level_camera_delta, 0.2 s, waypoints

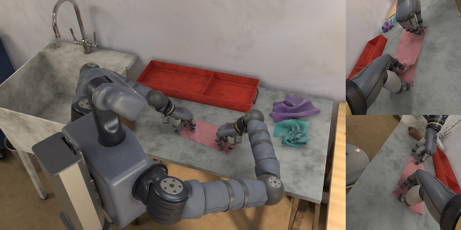R 150 1126 994, 1 100 -1, -85 2 52, 8, tips 15 31 124, 15 64 125, 6 43 73, -10 41 65, -22 40 58. L -15 1126 1100, 1 100 1, -98 2 -21, 27, tips 15 -19 124, 14 -78 126, 6 -43 74, -10 -40 66, -21 -39 59. Base. Camera 1141, -4 68 73, 100 6 0

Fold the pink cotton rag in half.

R501502500500500500501t500499500i501499500m500500499r500500499l501500499 L498494500501500494497t500499501i500504500m500500499r500500500l500500499 B500500500
